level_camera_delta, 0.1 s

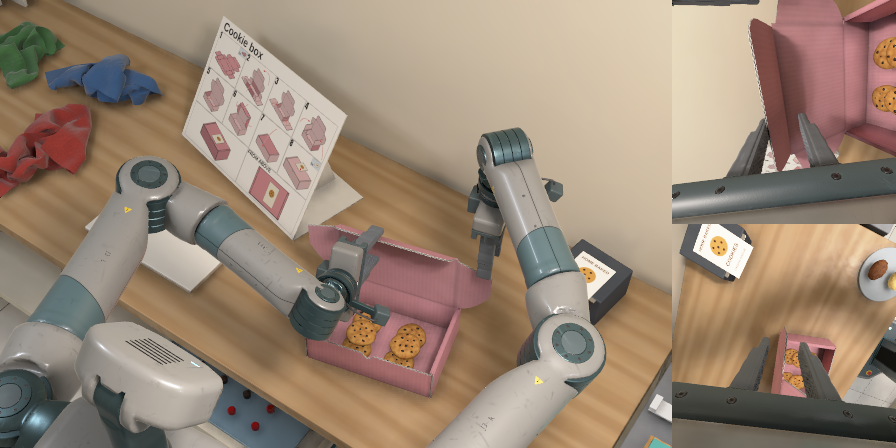R 238 1338 1104, 0 100 0, -38 0 -93, 45. L 38 1331 1134, 35 40 85, -15 92 -37, 45. Base. Camera 1581, -1 75 67, 100 2 0

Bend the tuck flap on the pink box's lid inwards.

R500499499 L470471471481500508500 B500500500
